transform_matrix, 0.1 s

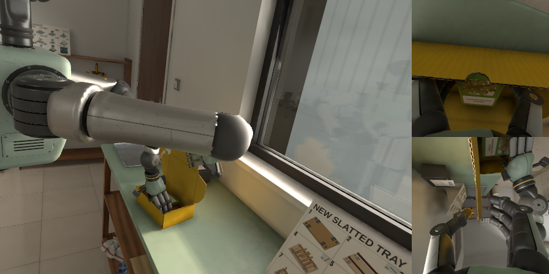R 606 -83 266, 0 82 -57, -100 0 0, 33, tips 0 -26 145, 23 24 147, 0 24 147, -23 25 147. L 504 2 23, 24 -4 -97, -1 100 -4, 100, tips 0 60 145, 23 -58 146, 0 -58 146, -23 -58 147. Base. Camera -19 -787 669, 65 69 -31, 75 -64 15
right matrix: 0.004 -1.000 -0.003 0.606 -0.573 -0.005 0.820 -0.083 -0.820 -0.002 -0.573 0.266; gripper: 0.033; thumb: 0.000 -0.026 0.145; index: 0.023 0.024 0.147; middle: 0.000 0.024 0.147; ring: -0.023 0.025 0.147
left matrix: -0.972 -0.005 0.236 0.504 -0.015 0.999 -0.039 0.002 -0.236 -0.042 -0.971 0.023; gripper: 0.100; thumb: 0.000 0.060 0.145; index: 0.023 -0.058 0.146; middle: 0.000 -0.058 0.146; ring: -0.023 -0.058 0.147
base: 0.000 0.000 0.000

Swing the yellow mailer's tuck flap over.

right matrix: 0.003 -1.000 -0.003 0.607 -0.572 -0.004 0.820 -0.080 -0.820 -0.001 -0.572 0.262; gripper: 0.023; thumb: 0.000 -0.020 0.145; index: 0.023 0.018 0.147; middle: 0.000 0.019 0.147; ring: -0.023 0.020 0.147
left matrix: -0.970 -0.007 0.241 0.503 -0.009 1.000 -0.009 0.002 -0.241 -0.011 -0.970 0.015; gripper: 0.101; index: 0.023 -0.062 0.147
